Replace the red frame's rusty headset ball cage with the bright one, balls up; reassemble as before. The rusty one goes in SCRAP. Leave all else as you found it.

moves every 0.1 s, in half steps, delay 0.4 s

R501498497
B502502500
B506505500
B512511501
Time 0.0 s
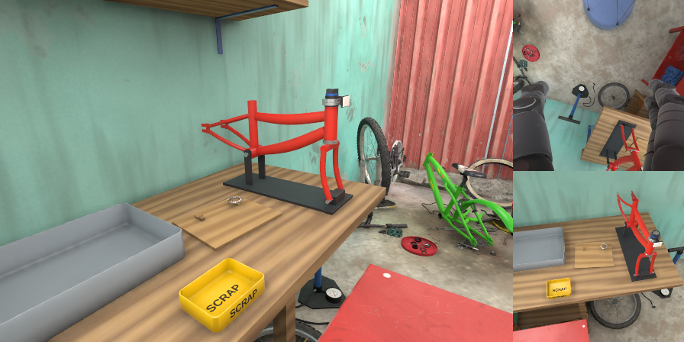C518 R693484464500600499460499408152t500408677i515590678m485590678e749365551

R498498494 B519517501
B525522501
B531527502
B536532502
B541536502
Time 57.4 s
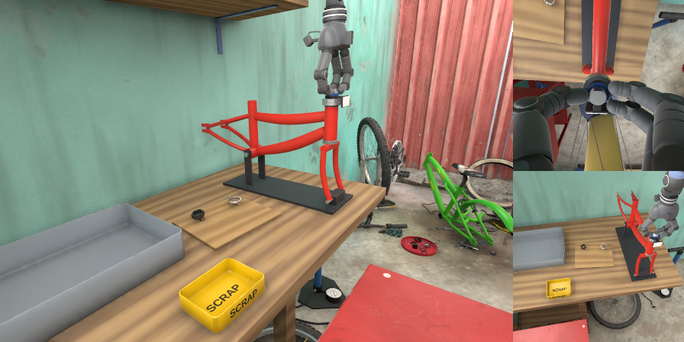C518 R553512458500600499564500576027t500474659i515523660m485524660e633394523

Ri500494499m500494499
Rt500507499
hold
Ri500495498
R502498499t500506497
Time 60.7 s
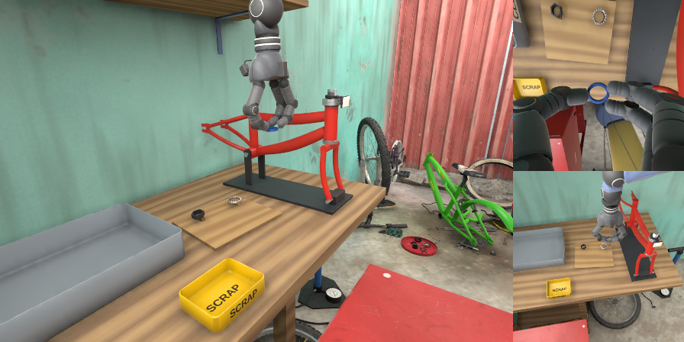C518 R507532431502600499569499572024t500474659i515521660m485521659e591407489

R441616510
R454614514500502504500
R468606516
R483588516
R495562509
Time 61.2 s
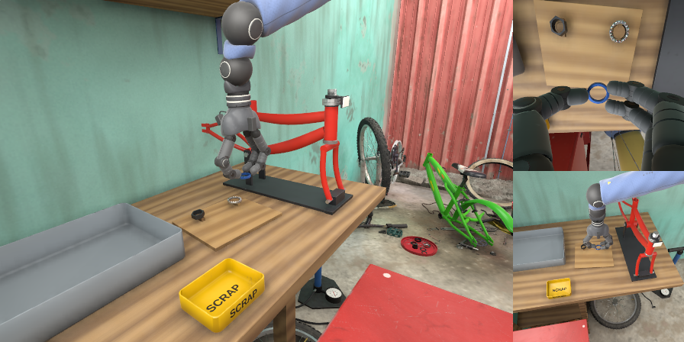C518 R489562432502600500572499570024t500474659i515521660m485521659e577430476

R500536504t500504498i500498499m500498499
Rt500500501i500499500m500499500
R502500499t500498500i500502500m500502500
Rt500497500i500503500m500503500
Rt500495499i500506500m500506500
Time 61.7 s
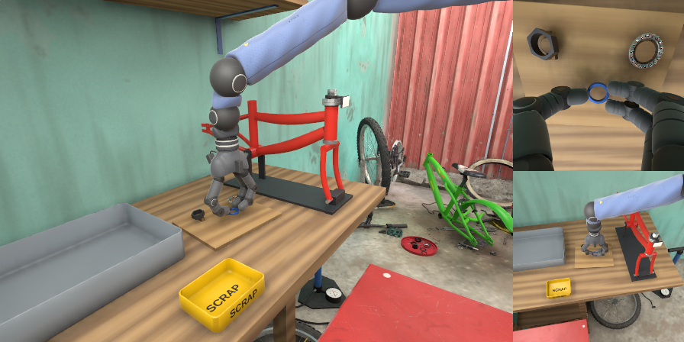C518 R481588436501600499572500569024t500474659i515521660m485521659e572450469

Rt500492499i500510500m500510500
Rt500494500i500509500
hold
hold
hold
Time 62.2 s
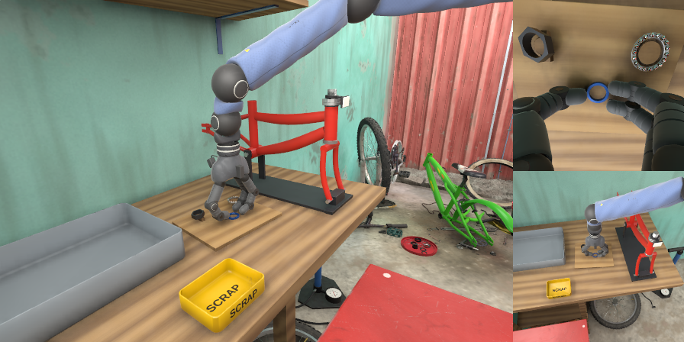C518 R481590436500600500572500569030t500471659i515523660m485524659e572451469

R502468499i500501500m500502500
R503436497i500501500e502460499
R511402491m500501501
R523386483501498497500
R534372483501496497500
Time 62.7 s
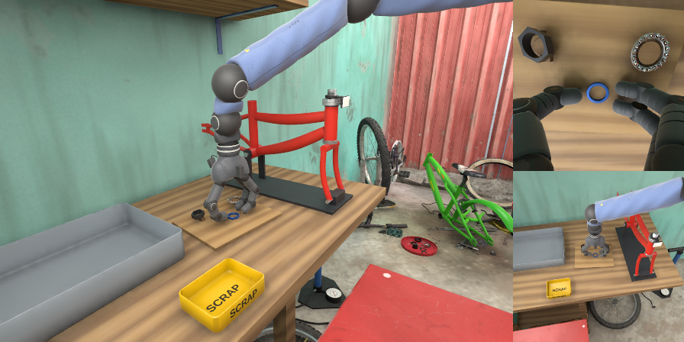C518 R481590436500600500572500569045t500465659i515532660m485532659e572451469

R550376485499496498500
R562380488
R569382494499498498500
R572382495501496497500e543418540
R572384495501496497500e546418535
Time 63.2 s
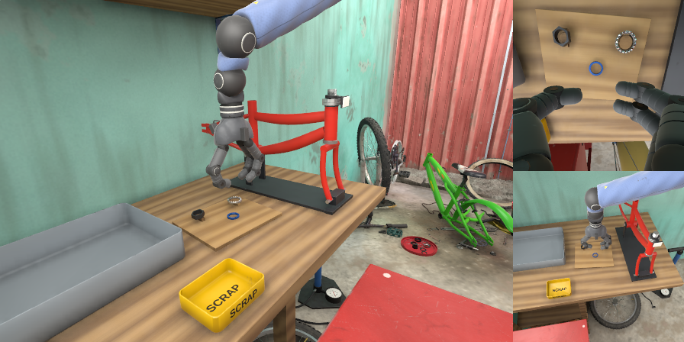C518 R486562433499600500571500570046t500465659i515533660m485534660e576432474

R573380492499496498500
R574384494498496496500
R575384498
R580388503500496496500
R588406523e569442544
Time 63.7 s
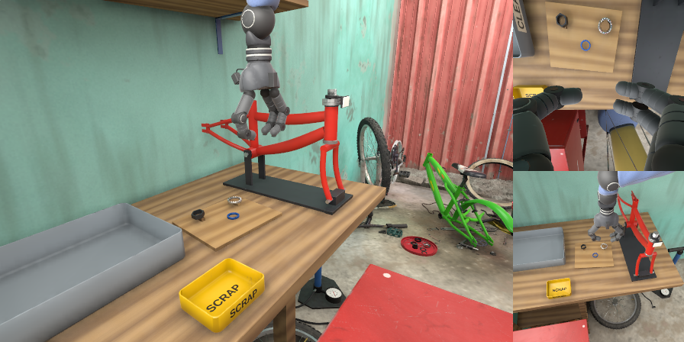C518 R504531432498600500569501572046t500465659i515533660m485533660e589409487

R596428546501496497500e583454560
R602452569e592474576
R601472583498498496500e594492581
R597482584498496496500e595500579
R587490576e588502567
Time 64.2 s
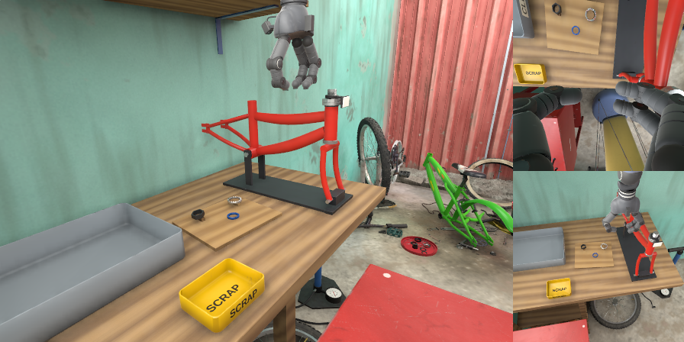C518 R526504435499600500567501574046t500465659i515533660m485533660e607390498

R561508550e559496540
R534526524e527490512
R513524505e506492499
hold
R502498499
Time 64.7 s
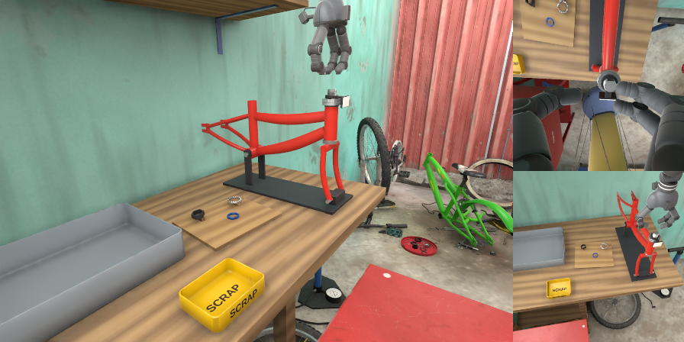C518 R551499455499600499565501576046t500465659i515533660m485533660e633386518

R503496501
hold
hold
hold
R498498496
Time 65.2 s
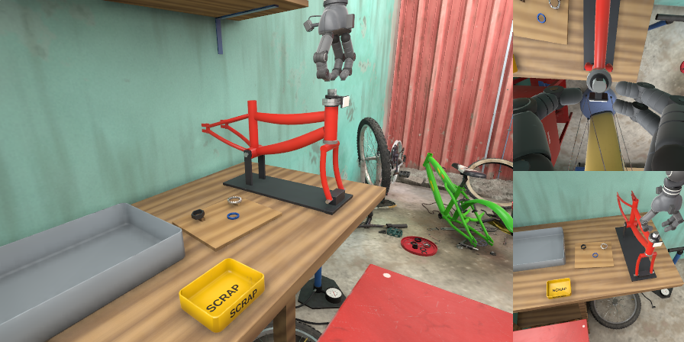C518 R553503457500600500565500576046t500465659i515533660m485533660e636384519

hold
hold
hold
R503512497
R502526495
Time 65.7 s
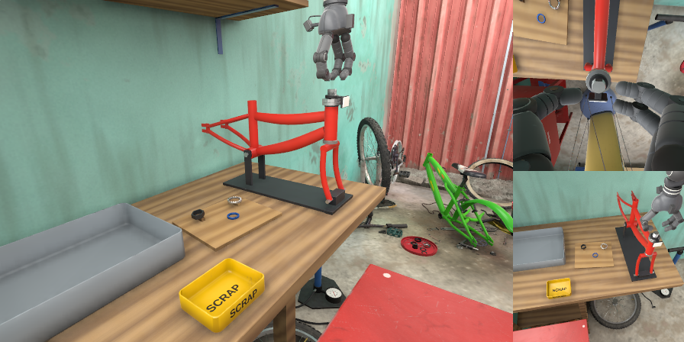C518 R553503457500600500565500576046t500465659i515533660m485533660e636384519

R501536497
R501534497
R503532497
R503526497t500502500i500496500m500495500
R503516497t500510500i500488500m500488500
Rt500513500m500488500
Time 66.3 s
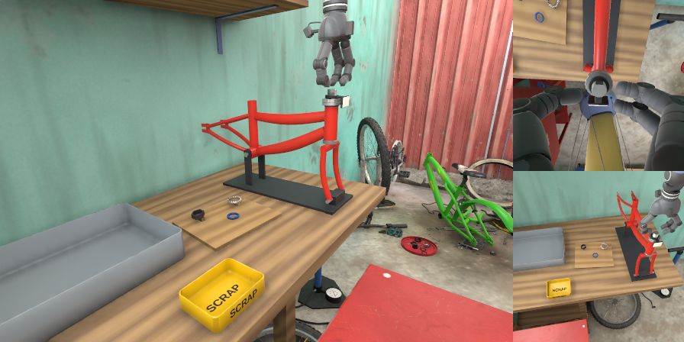C518 R553508457500600500564500576046t500465659i515533660m485533660e634387520

Rt500512500i500488500m500488500
Rt500498500i500495500m500494500
Ri500498499m500498499
Rt500500497i500497497m500497497
Rt500505497i500497497m500497497
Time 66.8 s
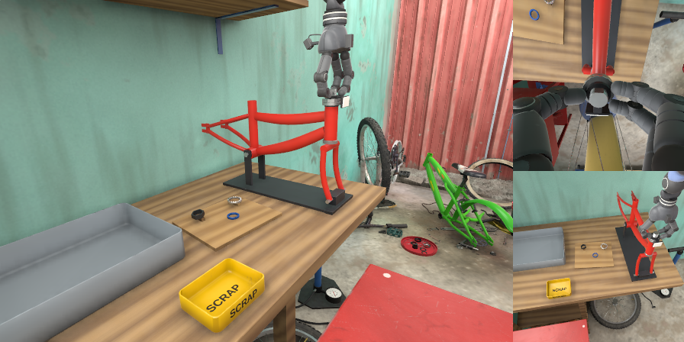C518 R553514457500600500565500576029t500473659i515524660m485524661e633391521

hold
Rt500507498i500494498m500495498
R500496496t500506498m500494498
R500486496
R501476497
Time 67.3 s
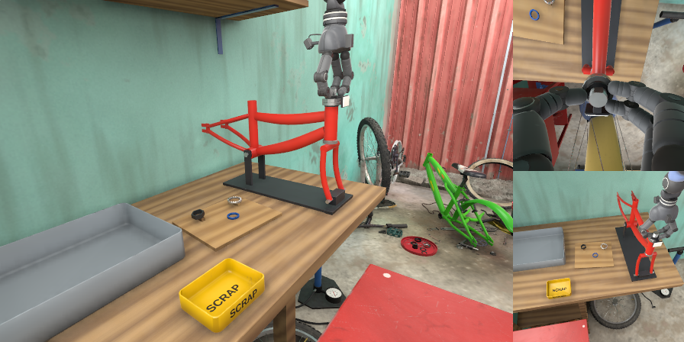C518 R553514457500600500565500576027t500473658i515522660m485521660e633391521

R501470497
R501468497e508484494
R501470497
R500472496
R501482497
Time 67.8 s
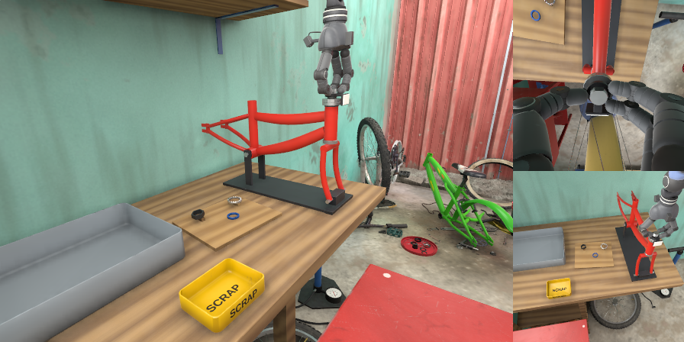C518 R553512457500600500565500576026t500473658i515523660m485521661e633390521

R501492497
hold
hold
R499470494
R493448488500504500500
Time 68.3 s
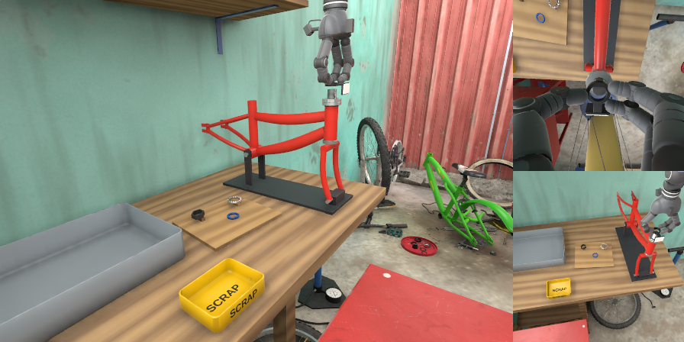C518 R553505457500600500565500576026t500473658i515522660m485521661e636386520

R473456468497528499500
R452480449495556498500e453506472
R432500433492574497500e434522468
R424510424490582498500e427536468
R423516422490584498500e429546472
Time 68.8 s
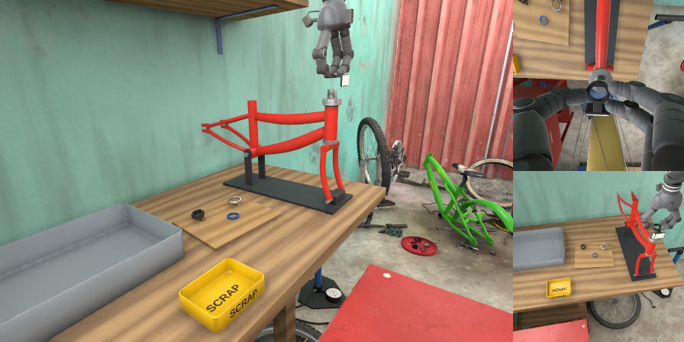C518 R552499456500600499567501574026t500473658i515522660m485521661e636383519

R424518424490586498500e432550475
R429528432490584502500e440558482
R432542442492584506500e448564490
R434560454493584509500e455572496
R438572463495584513500e456574495
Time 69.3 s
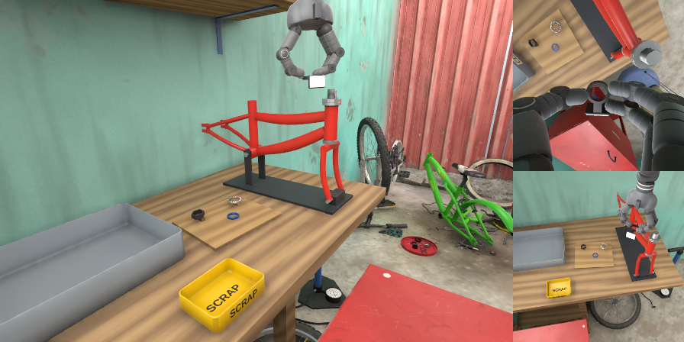C518 R533500438501600491599501513026t500473658i515522660m485521661e620389510

R439580470496584515500e457574490
R440582472497584514500
R441586469497584514500
R439586470498584516500
R440586472498584516500e441572449
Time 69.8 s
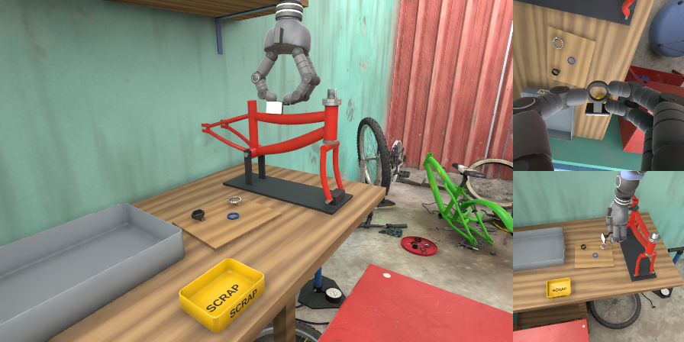C518 R514515426487599490580504440026t500473658i515522660m485521661e605404505

R440586472498584516500e437572436
R438584472498584516500e437572425
R438586472498584516500
R437586471498584516500
R442586473499582513500e443580394
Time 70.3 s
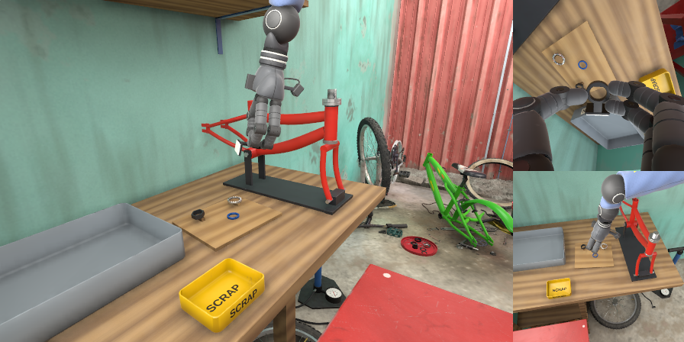C518 R497539419474596503513507401026t500473658i515522660m485521661e590423495

R451588478498568512500t500505499m500494497e451554392
R462592482500550511500e461558406
R478596490501528508500
R494598496e490572467
R500578504e495552483
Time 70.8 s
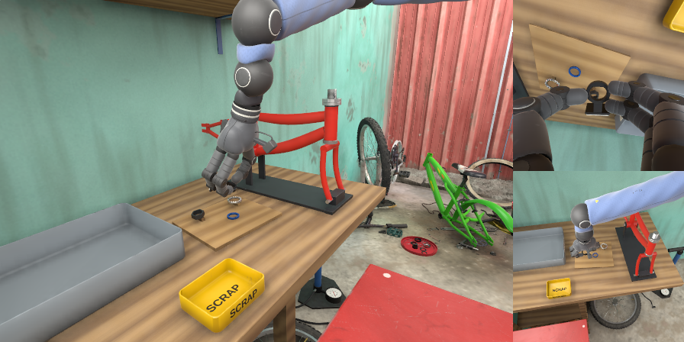C518 R482560414473594520446503416026t500473658i515522660m485521661e573443471

R501550502t500505498i500496498m500496498
R504524500t500502499i500499499m500499499
Rt500499500i500501500m500501500
Rt500498500i500503500m500503500
R501498497t500496500i500504500m500504500
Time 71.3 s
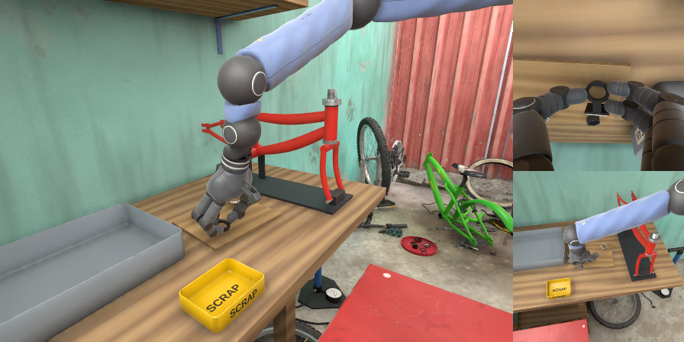C518 R476586412475593527427500431026t500472660i515521660m485520660e567457456

Rt500491500i500510500m500512500
Rt500494499i500510500m500511500
Rm500509500
R504494498
R509472492
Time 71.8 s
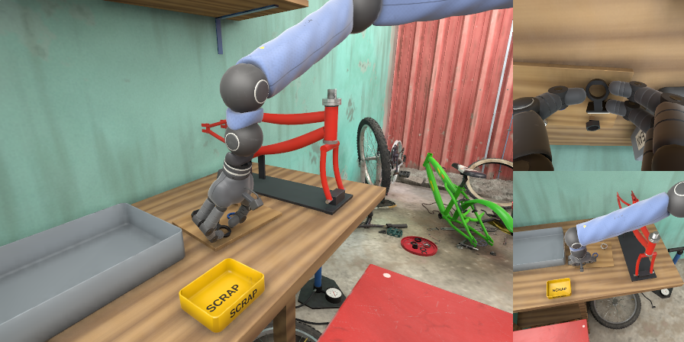C518 R476588412474593527428500431032t500470660i515524660m485523660e567459456

R519446489498500496500
R534420503485500485500t500501500
R551408522472500471500e527450578
R554408540465500465500e530430574
R550422540465500465500e524424551
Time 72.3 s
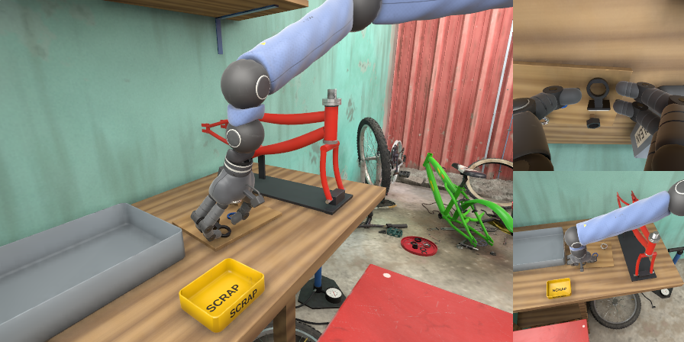C518 R477584411474593526428500431047t500464659i515533660m485533660e568458457

R529452522476502475500e516448526
Re503482503
R503500497
R501498497
hold
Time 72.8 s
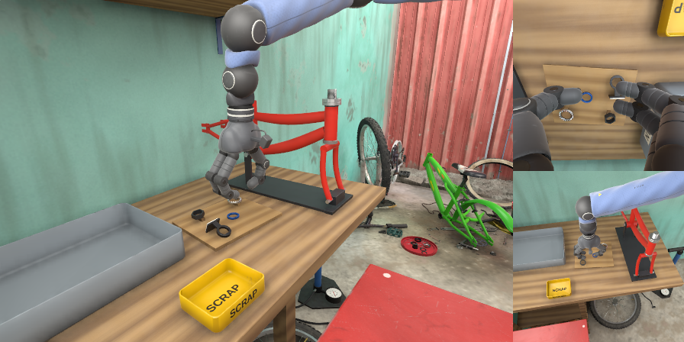C518 R490563417497600502428499431046t500465659i515533660m485534660e574441473

hold
R504498500
hold
hold
hold
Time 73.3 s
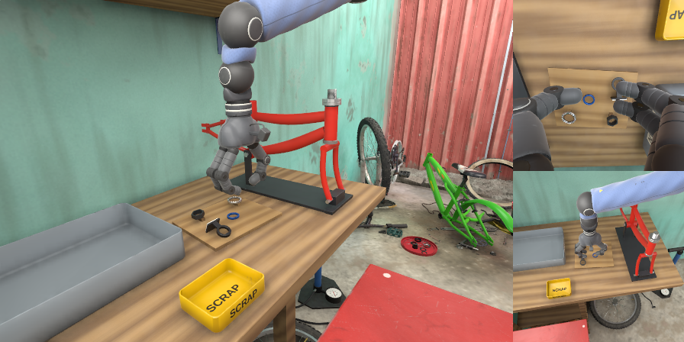C518 R490563417500600500428500431046t500465659i515533660m485534660e575438474

Rt500498503i500502503m500502503
Rt500487512i500514512m500514512
Rt500470519i500535519m500535519
Rt500454515i500543515m500543515
Rt500458506i500536506m500536506
Rt500473499
Rt500488498i500512499m500512499
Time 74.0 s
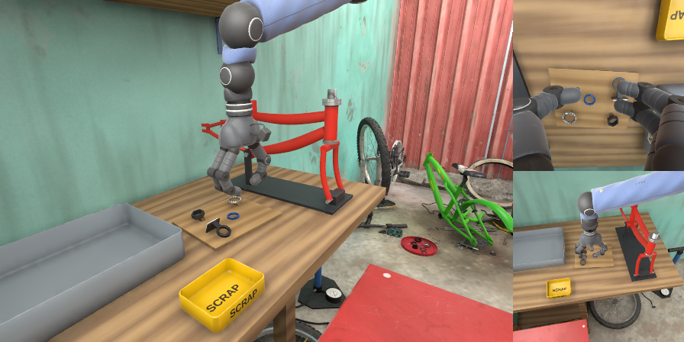C518 R490563417500600500428500431054t500462663i515538665m485538665e575438474

Ri500507499m500507499
hold
R509484500500502500500t500509500i500490500m500490500
R522462506500508500500t500512500i500488500m500488500
R538434512500518500500t500511499i500489499m500489499
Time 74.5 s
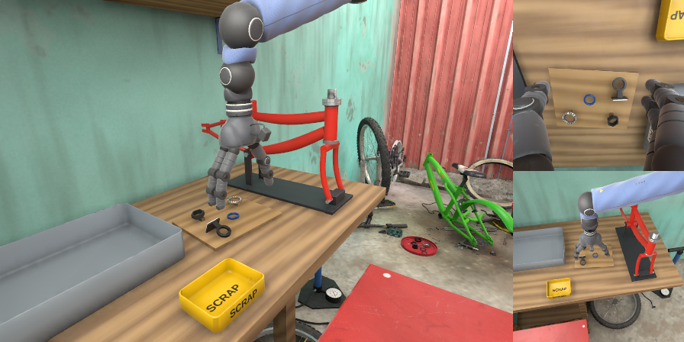C518 R490563418500600500428500431152t500409677i515586679m485586679e575438474

R553408516500524500500t500509499i500490499m500490499
R563390519500528500500t500507500i500489500m500489500e538446553
R565384520499532498500t500506500i500488500m500488500e543442553
R565382520501532497500t500506500i500488500m500488500e545440548
R566380522501532497500t500507500i500488500m500488500e546442546
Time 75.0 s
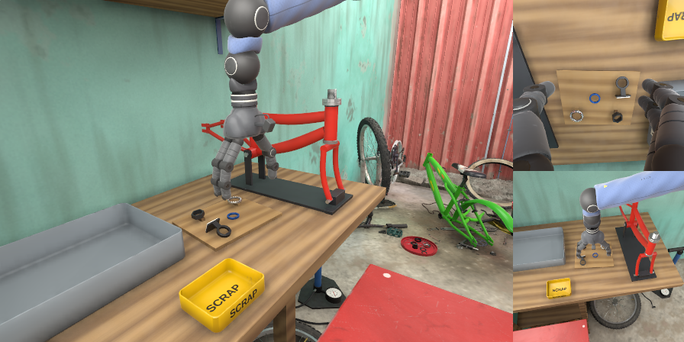C518 R495556419500600500423500436136t500419677i515578678m485578678e578435479

R568382521501532497500t500508500i500488500m500488500e550444546
R569382524499532498500t500508500i500488500m500488500e555442546
R573396532499532498500t500509500i500488500m500488500e562430543
R576418545501532497500t500509500i500488500m500488500e570430546
R581438561500532496500t500510500i500490500m500490500e579438553
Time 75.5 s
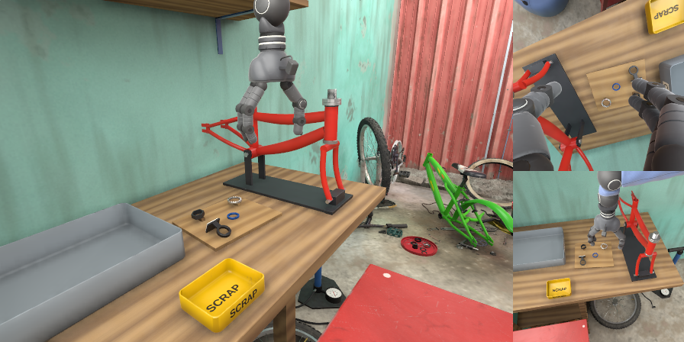C518 R512526425499600500409499459108t500430677i515561678m485561678e591418495

R585458576498532496500t500510500i500495500m500495500e595430553
R590474587499532498500t500510500i500496500m500496500e607434556
R590480587499530498500t500511500e604466564
R582486578499526498500t500501500e589496564
R556508554501518497500t500503499i500495499m500495499e559498540
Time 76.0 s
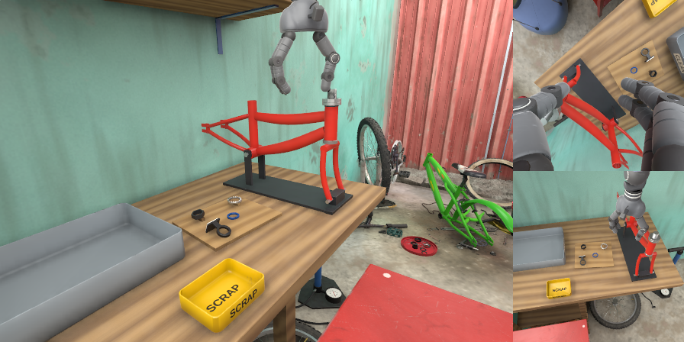C518 R531502436499600500401499487078t500443677i515543678m485543678e610401508

R529526527501510497500i500499500m500499500e527492512
R509520507t500506499i500497499m500497499e509492500
Rt500504500i500502500m500502500
Rt500502500i500499500m500499500
Rt500501501i500502501m500502501
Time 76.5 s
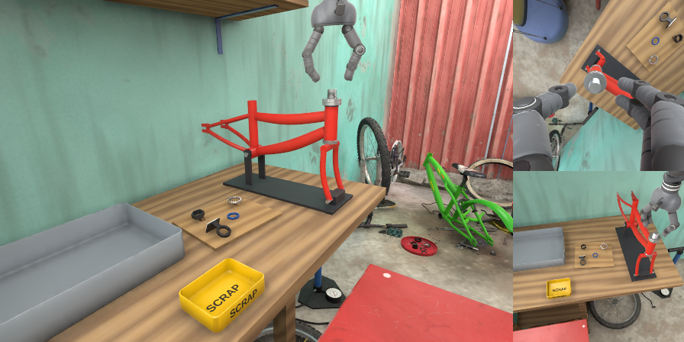C518 R552499456499600500401499512063t500453677i515539678m485539678e635391523

R504502498
R501516497
R500530496t500501500i500501500m500501500
R500536496
R501536497
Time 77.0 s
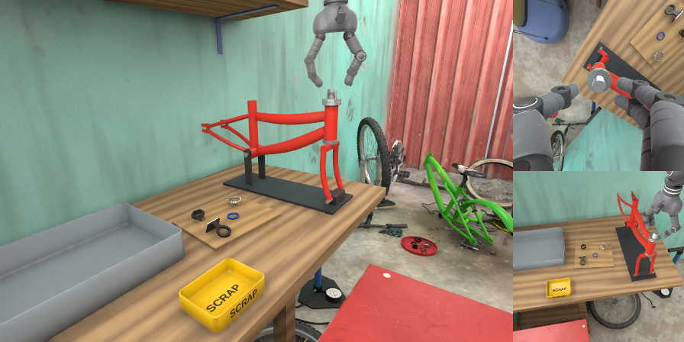C518 R554502458500600500401500514057t500458676i515538678m485538678e636390522

R503534497
R503528497e493516505
hold
R501502497
hold
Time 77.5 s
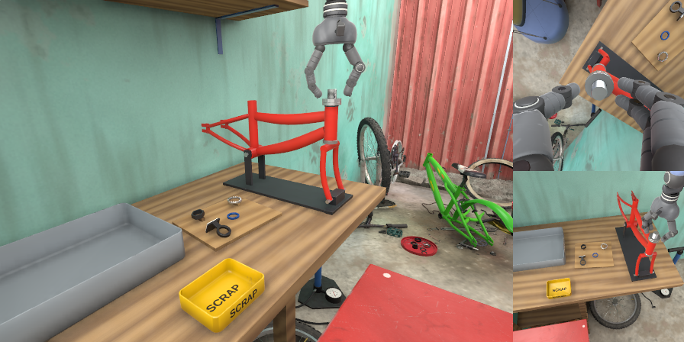C518 R553509458500600500401500514058t500459677i515539678m485539678e633394523

hold
hold
hold
R500496496
R499496494
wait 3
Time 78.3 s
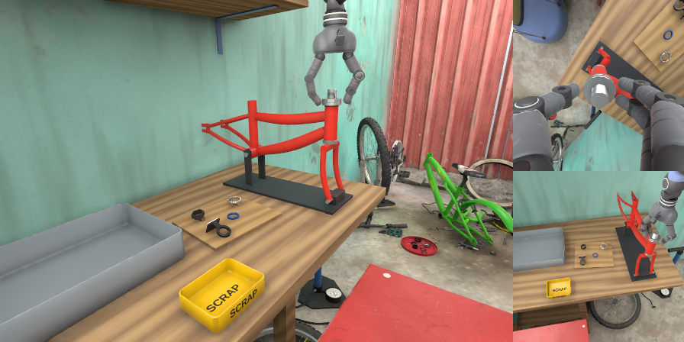C518 R554514458500600500401500514058t500459677i515539678m485540678e632396524

hold
R501498497t500505500i500496500m500496500
Rt500503500i500498500m500498500
Rt500506499i500495499m500495499
Rt500503500i500497500m500497500
Rt500505500i500495500m500495500
Rt500499500i500496500m500496500
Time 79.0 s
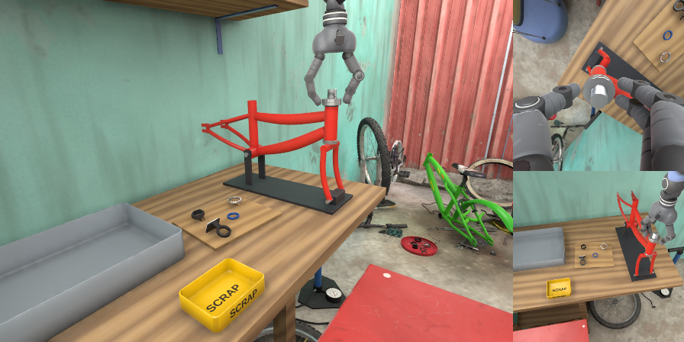C518 R553514458500600500401500514055t500461677i515538678m485538678e632396523

Rt500499500i500495500m500495500
Rt500506498i500497499m500497499
Rt500515497i500491498m500491498
Rt500523494i500486496m500486496
R501496497500494500500t500523493i500484496m500485496
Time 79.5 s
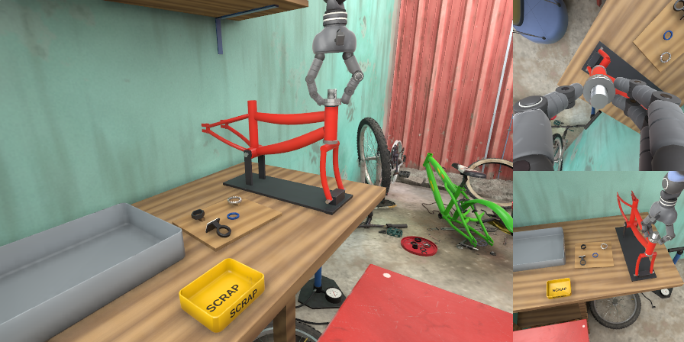C518 R553514458500600500401500514047t500463677i515533678m485532678e632396523

R499496498500462500500i500483495m500483495
R499496498500426500500t500522493e502490495
R500496496500406500500m500485496
R501496493500402500500m500487496e501486493
R501496493500400500500
R501496493500402500500e501484493
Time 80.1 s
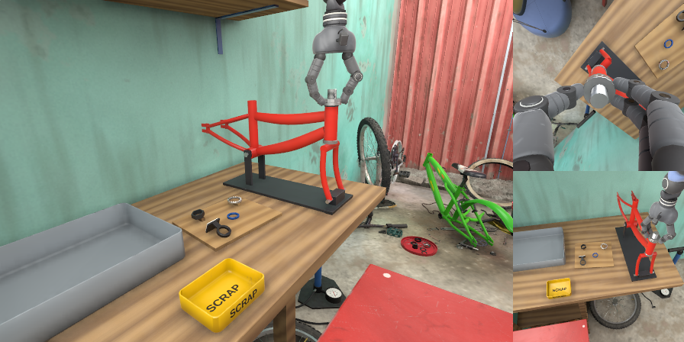C518 R553514458500600500400500495041t500467676i515531678m485529677e632396523

R502496495500400500500
R504496494500400500500
R504496494500402500500e502484490
R504496494502402499500
R504496494502400499500
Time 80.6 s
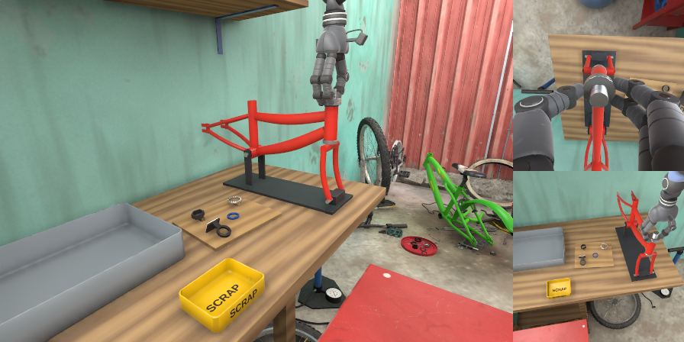C518 R553514458500600500440500420041t500467676i515531677m485529677e633391521

R505496496499400498500e500484491
R505496496499398498500
R505496496500398500500
R505496496500398500500e502482488
R506496498500398500500
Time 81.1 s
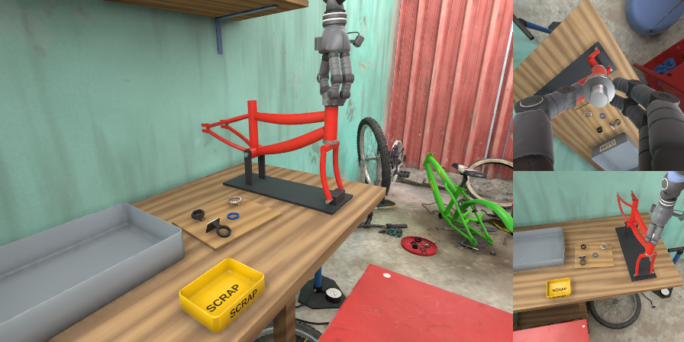C518 R553514458500600500526500403041t500467676i515531677m485529677e633387518

R506496498502398499500
R504496498502398499500e500482485
R504496498499398498500
R504496498499400498500e500480485
R504496498500400500500
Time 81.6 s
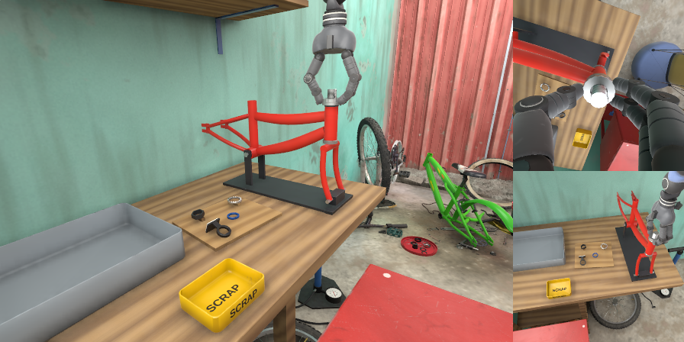C518 R553514457500600500593500463041t500467676i515531677m485529677e633381515

R502494499500398500500e498478481
R502494499502400499500
R502494499502400499500
R502494499500400500500e500478480
R500494500500400500500
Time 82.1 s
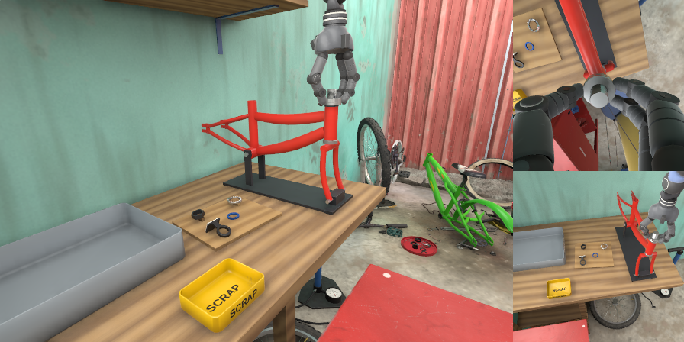C518 R553514457500600499585500553041t500467676i515531677m485529677e633375511

R500492500500400500500
R499492498500400500500e499478477
R499492498502402499500
R499492498502432499500
R498492496500472500500
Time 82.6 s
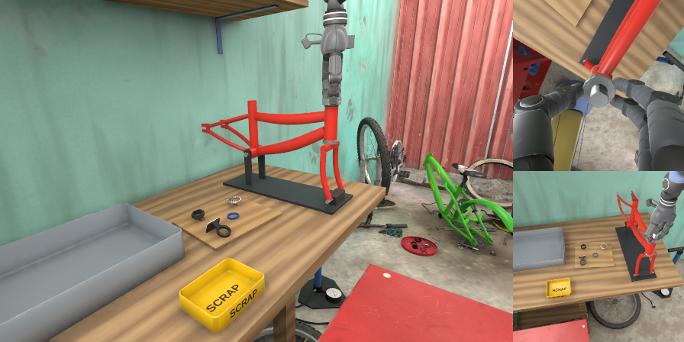C518 R553514457500600500509500600041t500467676i515531677m485529677e633369505

hold
hold
R501498497500500500500
hold
R501496497
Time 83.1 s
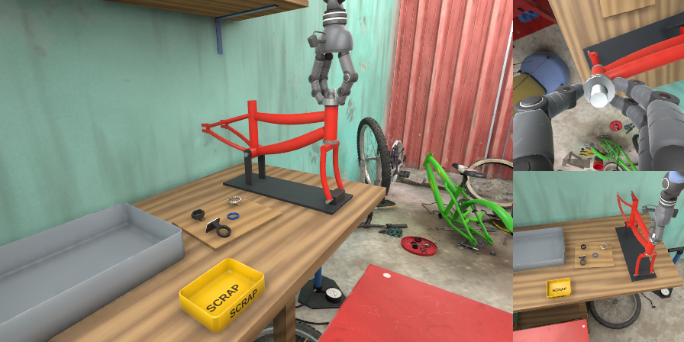C518 R553514457501600500452501588041t500467676i515531677m485529677e633364501

hold
Rt500521494i500484496m500487497
R500496496t500510498i500492499m500494499
R498494496501502502500t500499500i500500501m500501500e499516513
Rt500498500i500501500m500501500e499524522
R498496496500502500500t500497499i500503499m500502499e498526525
R500498496500526500500t500497499i500504499m500503499e496556547
R501500493500562500500t500498500m500503500e497590573
R503500497500588500500t500499500i500502500m500502500
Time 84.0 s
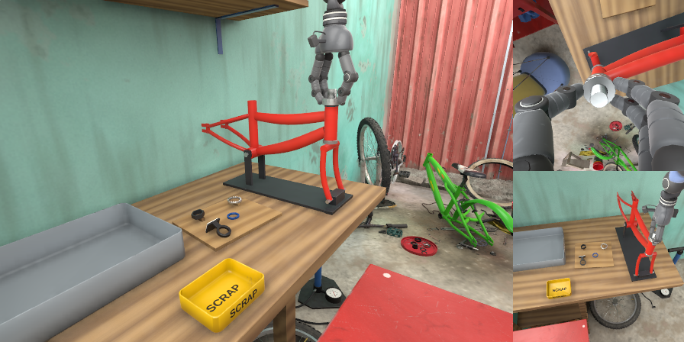C518 R553514457500600500453500588043t500466677i515532678m485530678e633365502

R502500499500596500500
R502496495503598501500m500501500
R502496495503602501500i500501500m500502500
R502498495500600500500e498526516
R501498497500600500500m500501501
